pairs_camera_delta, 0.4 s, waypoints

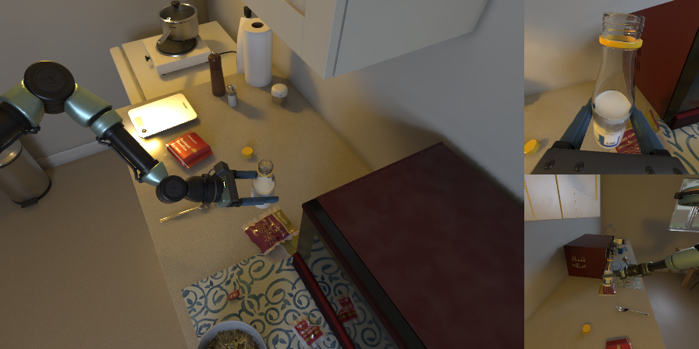R 20 32 831, 89 -1 46, 22 88 -42, 56. Camera 833, -1 -62 -78

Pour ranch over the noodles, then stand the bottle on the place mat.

position x=-17 y=+78 z=-63 rotation rx=+12.5 ry=+4.4 rz=+8.2 grip=-11
